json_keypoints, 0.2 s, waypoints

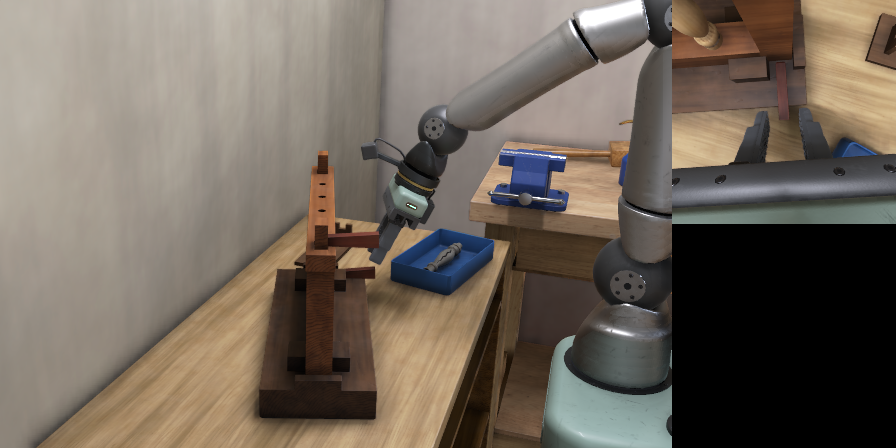R 433 32 89, 39 14 -91, 34 -94 0, 30. Base. Camera 135 1178 568, 29 -89 -34, -95 -31 2
{"arm": {"points": [385.9, 14.7, 198.2, 424.7, 55.4, 89.4, 441.5, 8.8, 89.2]}, "base": [0.0, 0.0, 0.000]}

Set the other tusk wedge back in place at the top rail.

{"arm": {"points": [385.9, 15.5, 198.6, 424.7, 55.9, 89.6, 441.4, 9.3, 89.5]}}
